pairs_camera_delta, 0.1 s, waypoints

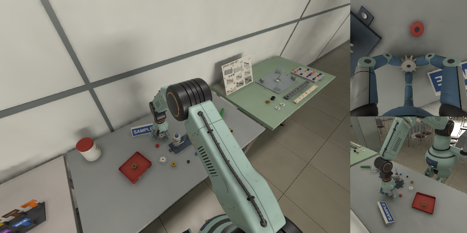R -85 125 902, 1 69 72, -79 -44 43, 34, tips 0 -25 132, 22 13 132, -21 13 132. Base. Camera 754, 0 -69 -73

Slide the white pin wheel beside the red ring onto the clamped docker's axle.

position x=+0 y=-25 z=-26 rotation rx=+0.1 ry=-0.2 rz=-0.1 grip=-14 thumb thumb_x=+0 thumb_y=+5 thumb_z=-2 index index_x=-7 index_y=-4 index_z=-3 middle middle_x=+7 middle_y=-4 middle_z=-3 | base forward=-1 left=+0 turn_left=+0.0
